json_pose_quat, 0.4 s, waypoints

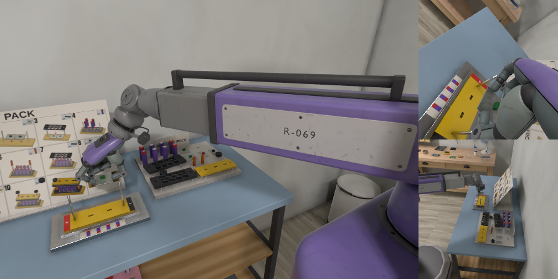R 590 374 944, 11 -2 -99, 3 100 -1, 16, tips 17 22 105, 17 73 105, 7 33 73, -8 29 66, -17 31 59. Base. Camera -9 409 1317, 79 -45 -42, -50 -87 0
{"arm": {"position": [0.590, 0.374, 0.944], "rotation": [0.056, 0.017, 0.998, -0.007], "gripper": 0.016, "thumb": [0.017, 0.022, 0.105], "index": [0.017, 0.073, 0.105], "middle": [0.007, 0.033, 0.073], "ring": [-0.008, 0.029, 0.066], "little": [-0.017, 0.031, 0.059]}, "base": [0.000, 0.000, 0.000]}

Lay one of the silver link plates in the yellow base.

{"arm": {"position": [0.592, 0.373, 0.915], "rotation": [0.096, -0.011, 0.995, -0.004], "gripper": 0.002, "thumb": [0.017, 0.025, 0.104], "index": [0.017, 0.070, 0.104], "middle": [0.007, 0.034, 0.076], "ring": [-0.008, 0.029, 0.068], "little": [-0.016, 0.031, 0.061]}}
